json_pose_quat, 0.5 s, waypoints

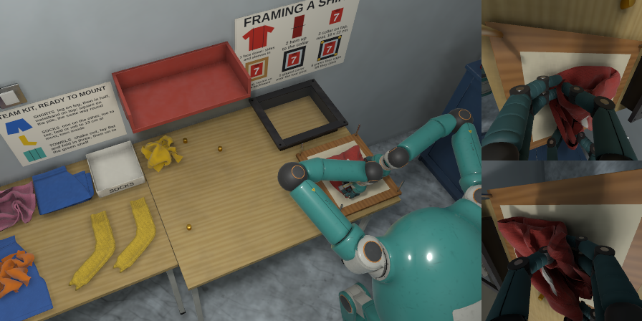R 452 -70 53, 41 0 -91, -91 -2 -41, 1, tips 0 -9 143, 12 9 145, -12 10 145. L 417 59 63, 36 0 -93, 93 0 36, 0, tips 0 6 142, 12 -7 145, -12 -8 145. Base. Camera -243 817 1491, 53 -25 -81, -41 -91 1
{"right": {"position": [0.452, -0.070, 0.053], "rotation": [0.149, -0.699, 0.683, -0.150], "gripper": 0.001, "thumb": [0.000, -0.009, 0.143], "index": [0.012, 0.009, 0.145], "middle": [-0.012, 0.010, 0.145]}, "left": {"position": [0.417, 0.059, 0.063], "rotation": [0.129, 0.696, 0.694, 0.130], "gripper": 0.000, "thumb": [0.000, 0.006, 0.142], "index": [0.012, -0.007, 0.145], "middle": [-0.012, -0.008, 0.145]}, "base": [0.000, 0.000, 0.000]}

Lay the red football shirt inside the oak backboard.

{"right": {"gripper": 0.000, "thumb": [0.000, 0.010, 0.133], "index": [0.012, -0.006, 0.138], "middle": [-0.012, -0.007, 0.137]}, "left": {"position": [0.414, 0.060, 0.057], "rotation": [0.134, 0.696, 0.693, 0.132], "thumb": [0.000, -0.009, 0.133], "index": [0.012, 0.007, 0.138], "middle": [-0.012, 0.008, 0.138]}}
